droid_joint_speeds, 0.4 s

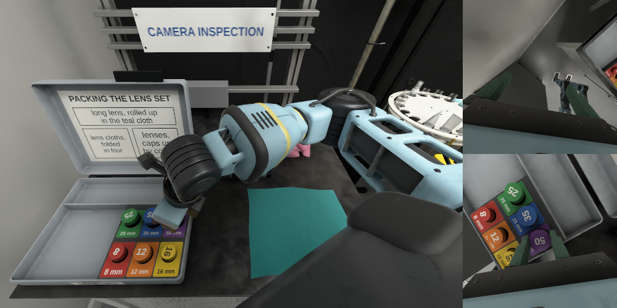R joints 111 30 -88 122 66 -78 51, 447 -31 59, 27 25 -93, 67 -74 0, 39. L joints 23 109 27 104 114 -103 22, 399 474 283, 0 0 -100, 0 -100 0, 110. Torso joints 361. Base. Head -30 45. Camera 201 -40 465, 61 -35 -71, -50 -87 0

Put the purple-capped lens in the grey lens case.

[0.00, 0.00, 0.00, 0.00, -0.01, 0.00, 0.00, 0.53, 0.00, 0.00, 0.00, 0.00, 0.00, 0.00, 0.00, 0.00, 0.000, 0.000, 0.000, 0.000, 0.00, 0.00]
